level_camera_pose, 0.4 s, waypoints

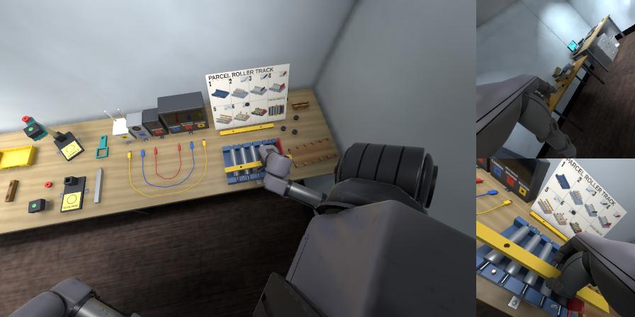R 114 788 303, 2 100 -7, -17 7 98, 18, tips 14 27 124, 22 60 125, 5 60 125, -12 43 56, -28 40 50. L -487 627 -348, 4 89 -45, 36 41 84, 96, tips 15 12 123, 26 -105 124, 5 -106 125, -16 -106 122, -40 -102 103. Base. Head -60 68. Camera 924, 0 93 37, 100 0 0
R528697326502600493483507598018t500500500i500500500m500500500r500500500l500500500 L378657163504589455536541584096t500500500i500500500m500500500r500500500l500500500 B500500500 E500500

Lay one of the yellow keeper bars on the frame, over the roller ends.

R532704318501600493482507598003t505534485i499482493m500484492l500499501
